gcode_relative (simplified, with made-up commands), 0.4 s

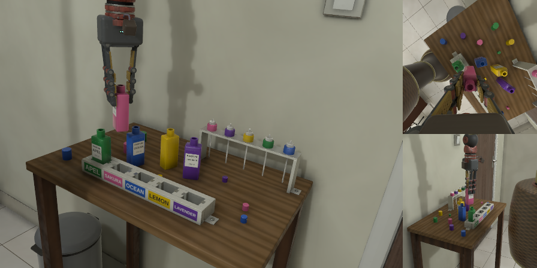R 496 5 209, 1 1 -100, 97 -24 0, 29. Base. Camera 110 -671 433, 65 66 -38, 73 -68 9

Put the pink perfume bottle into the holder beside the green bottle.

G91 G1 X-19.3 Y-35.9 Z-59.8 A0.0 B0.2 C24.7 S19.1
